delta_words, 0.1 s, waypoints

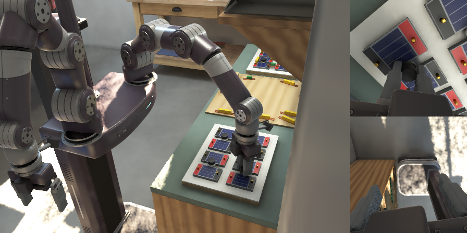R -382 624 570, 1 100 1, -97 0 24, 94. L 173 731 769, 0 100 0, -35 0 94, 24. Base. Camera 782, -4 56 83, 100 7 0

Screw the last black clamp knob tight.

R ccw 1 L right 0 cw 11 close 12 B500499500
